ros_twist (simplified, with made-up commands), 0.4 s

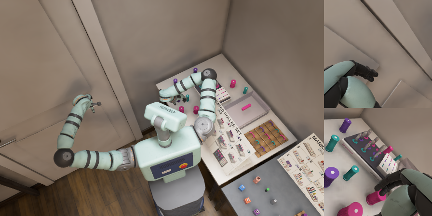R 397 -201 145, 0 0 -100, 12 -99 0, 51, tips 13 8 104, 18 72 105, 3 72 105. L 441 332 374, 0 0 -100, -100 0 0, 81, tips 13 10 103, 18 -89 104, 3 -90 105. Base. Camera -432 72 1617, 49 -9 -87, -32 -95 -8

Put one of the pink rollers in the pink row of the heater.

right_twist: {linear: {x: -0.009, y: -0.020, z: -0.113}, angular: {x: 0.00, y: 0.01, z: -0.52}}
right_gripper: {position: 0.052}
right_thumb: {thumb_x: 0.000, thumb_y: 0.000, thumb_z: 0.000}
right_index: {index_x: 0.000, index_y: 0.000, index_z: 0.000}
right_middle: {middle_x: 0.000, middle_y: 0.000, middle_z: 0.000}
left_twist: {linear: {x: 0.000, y: 0.000, z: 0.000}, angular: {x: 0.00, y: 0.00, z: 0.00}}
left_gripper: {position: 0.081}
left_thumb: {thumb_x: 0.000, thumb_y: 0.000, thumb_z: 0.000}
left_index: {index_x: 0.000, index_y: 0.000, index_z: 0.000}
left_middle: {middle_x: 0.000, middle_y: 0.000, middle_z: 0.000}
cmd_vel: {linear: {x: 0.000, y: 0.000}, angular: {z: 0.000}}
